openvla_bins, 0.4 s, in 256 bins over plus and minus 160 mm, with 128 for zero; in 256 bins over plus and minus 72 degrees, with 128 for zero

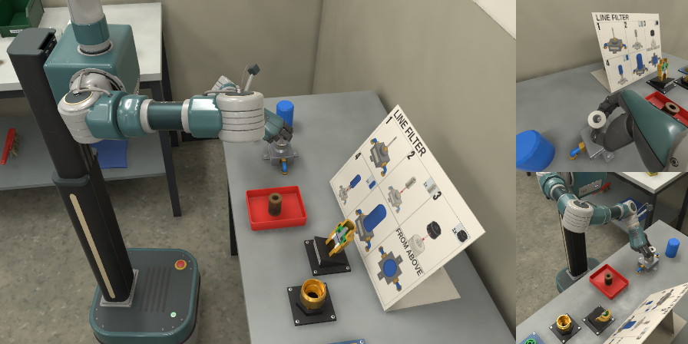R 67 -118 1354, 35 29 89, 76 46 -45, 28, tips 17 26 124, 24 70 126, 7 68 125, -10 43 56, -22 42 51. Base. Camera 968, 1 -71 -70

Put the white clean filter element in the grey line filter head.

128 130 130 128 128 128 35 128 124 130 128 130 128 128 130 128 128 128 128 128 128 128 128 128 128
